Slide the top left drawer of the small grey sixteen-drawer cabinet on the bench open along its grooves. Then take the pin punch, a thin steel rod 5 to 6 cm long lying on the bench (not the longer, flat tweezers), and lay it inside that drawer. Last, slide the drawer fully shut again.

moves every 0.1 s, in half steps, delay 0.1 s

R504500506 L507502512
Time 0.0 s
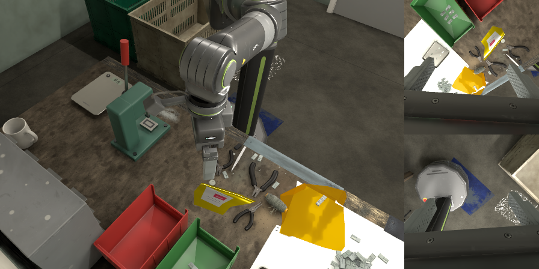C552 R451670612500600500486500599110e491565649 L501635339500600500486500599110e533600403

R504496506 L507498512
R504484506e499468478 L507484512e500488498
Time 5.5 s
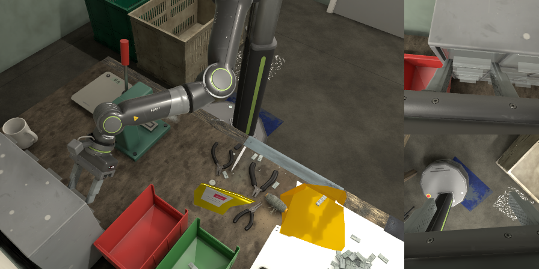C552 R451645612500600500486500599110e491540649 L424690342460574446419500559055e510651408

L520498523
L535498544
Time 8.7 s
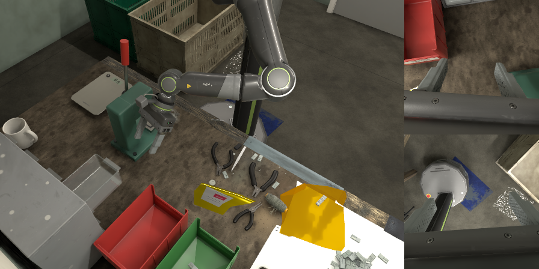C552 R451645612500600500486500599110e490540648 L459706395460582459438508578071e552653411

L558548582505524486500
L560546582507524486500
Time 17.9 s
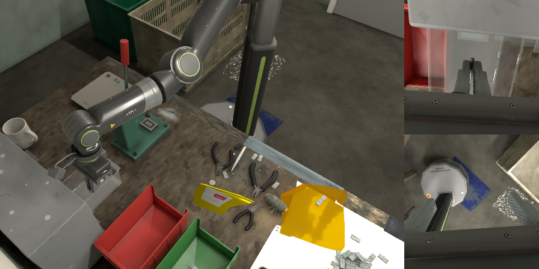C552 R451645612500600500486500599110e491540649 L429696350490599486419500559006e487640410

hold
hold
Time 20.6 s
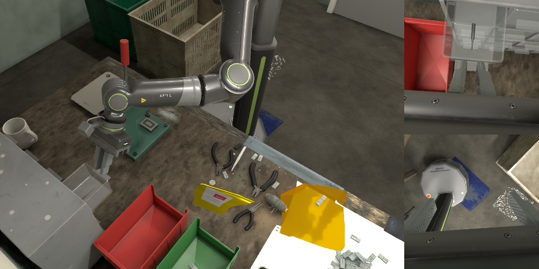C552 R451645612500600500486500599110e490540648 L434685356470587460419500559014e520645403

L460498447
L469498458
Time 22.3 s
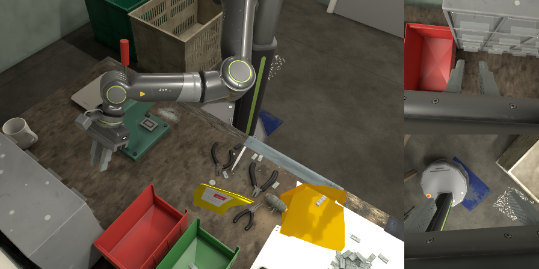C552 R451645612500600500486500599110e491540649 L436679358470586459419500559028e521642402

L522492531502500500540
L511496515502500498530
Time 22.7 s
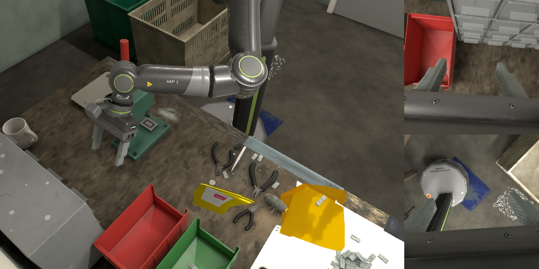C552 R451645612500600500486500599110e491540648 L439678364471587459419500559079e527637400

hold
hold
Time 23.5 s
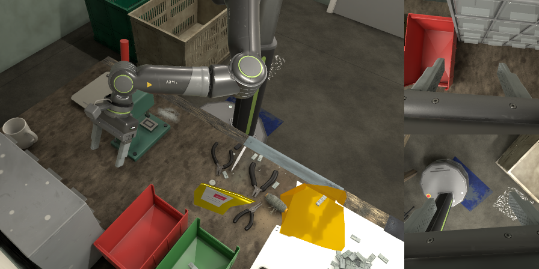C552 R451645612500600500486500599110e491540648 L439678363470586459419500559080e527637400

hold
hold
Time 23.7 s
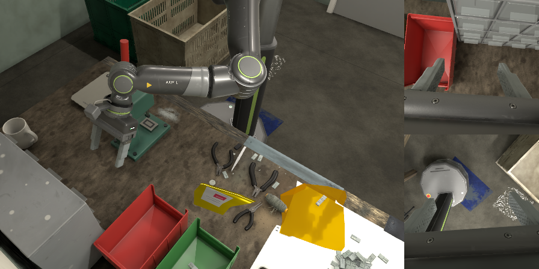C552 R451645612500600500486500599110e491540648 L439678363470587460419500559080e527637400

hold
hold
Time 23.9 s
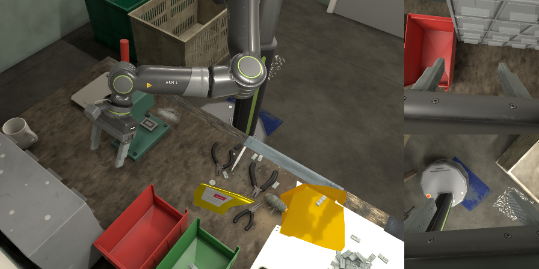C552 R451645612500600500486500599110e491540649 L439678363470587459419500559080e527638400

hold
hold
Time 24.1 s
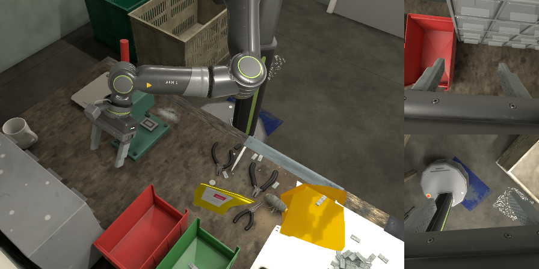C552 R451645612500600500486500599110e491540649 L439678363470586459419500559080e527638400

hold
hold
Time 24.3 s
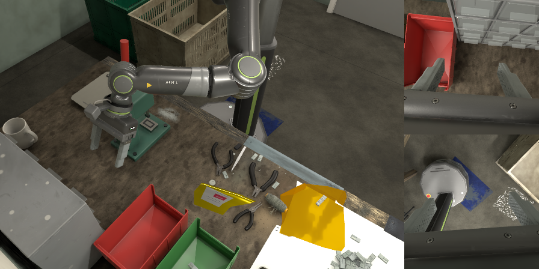C552 R451645612500600500486500599110e491540649 L439678363470586459419500559080e527638400

hold
hold
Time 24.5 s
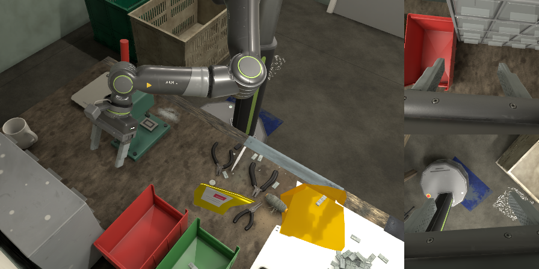C552 R451645612500600500486500599110e491540649 L439678363470586459419500559080e527638400

done
